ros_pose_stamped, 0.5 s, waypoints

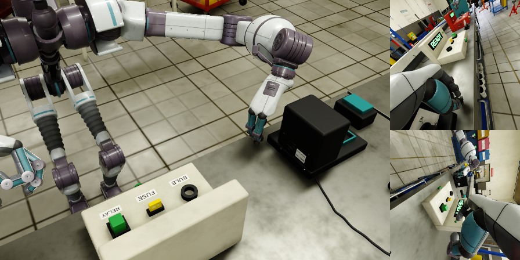R 783 -219 208, 69 2 -72, -2 100 2, 21, tips 24 29 133, 25 87 135, 8 54 92. L 742 410 52, 0 0 -100, -50 86 0, 6, tips 22 -44 153, 34 -70 155, 9 -72 155. Camera 1287 -132 743, -63 38 -68, 52 86 0
right_pose: {position: {x: 0.7832, y: -0.2188, z: 0.2080}, orientation: {x: -0.005, y: 0.927, z: 0.012, w: 0.375}}
right_gripper: {position: 0.0211}
right_thumb: {thumb_x: 0.0239, thumb_y: 0.0292, thumb_z: 0.1332}
right_index: {index_x: 0.0251, index_y: 0.0873, index_z: 0.1353}
right_middle: {middle_x: 0.0085, middle_y: 0.0541, middle_z: 0.0924}
left_pose: {position: {x: 0.7420, y: 0.4102, z: 0.0523}, orientation: {x: 0.261, y: -0.965, z: 0.001, w: 0.001}}
left_gripper: {position: 0.0064}
left_thumb: {thumb_x: 0.0222, thumb_y: -0.0439, thumb_z: 0.1530}
left_index: {index_x: 0.0338, index_y: -0.0698, index_z: 0.1548}
left_middle: {middle_x: 0.0093, middle_y: -0.0716, middle_z: 0.1545}

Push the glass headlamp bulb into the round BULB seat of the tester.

right_pose: {position: {x: 0.7830, y: -0.2189, z: 0.2082}, orientation: {x: -0.005, y: 0.927, z: 0.012, w: 0.375}}
right_thumb: {thumb_x: 0.0240, thumb_y: 0.0293, thumb_z: 0.1332}
right_index: {index_x: 0.0248, index_y: 0.0875, index_z: 0.1351}
right_middle: {middle_x: 0.0085, middle_y: 0.0542, middle_z: 0.0925}
left_pose: {position: {x: 0.7419, y: 0.4100, z: 0.0762}, orientation: {x: 0.261, y: -0.965, z: 0.001, w: 0.001}}
left_gripper: {position: 0.0000}
left_thumb: {thumb_x: 0.0224, thumb_y: -0.0534, thumb_z: 0.1500}
left_index: {index_x: 0.0326, index_y: -0.0647, index_z: 0.1530}
left_middle: {middle_x: 0.0090, middle_y: -0.0668, middle_z: 0.1523}
